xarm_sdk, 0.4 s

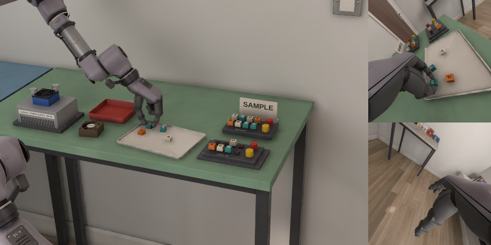R 592 -424 190, 0 0 -100, 100 0 0, 96, tips 15 -12 123, 26 105 124, 5 106 125, -16 106 122, -40 102 103. L 172 433 23, 0 0 -100, -94 -33 0, 7, tips 15 -30 124, 22 -61 125, 5 -43 74, -11 -40 66, -27 -38 59. Base. Camera 1190 -923 860, -49 75 -45, 84 54 -3
right.set_servo_cartesian([592.2, -424.4, 189.8, 180.0, 0.0, 90.0])
right.set_gripper_position(850)
right.move_thumb(15.0, -12.0, 123.1)
right.move_index(25.9, 105.4, 124.4)
right.move_middle(5.0, 106.3, 125.3)
right.move_ring(-16.1, 106.2, 121.7)
right.move_little(-39.7, 102.0, 103.2)
left.set_servo_cartesian([172.0, 433.1, 23.1, -180.0, -0.3, -70.8])
left.set_gripper_position(65)
left.move_thumb(14.8, -29.9, 124.2)
left.move_index(21.7, -61.4, 125.4)
left.move_middle(5.0, -43.1, 73.7)
left.move_ring(-11.3, -40.1, 65.9)
left.move_little(-27.1, -37.9, 59.4)
base.move(0.0, 0.0, 0.0)

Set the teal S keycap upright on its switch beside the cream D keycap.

right.set_servo_cartesian([592.2, -424.7, 189.8, 180.0, 0.0, 90.0])
left.set_servo_cartesian([172.0, 432.0, 18.5, -180.0, -0.3, -70.8])
left.set_gripper_position(0)
left.move_thumb(16.1, -36.7, 122.5)
left.move_index(21.5, -54.2, 123.5)
left.move_middle(5.0, -43.5, 73.4)
left.move_ring(-11.5, -40.0, 65.1)
left.move_little(-27.1, -37.9, 58.4)
base.move(-0.1, 0.0, 0.0)
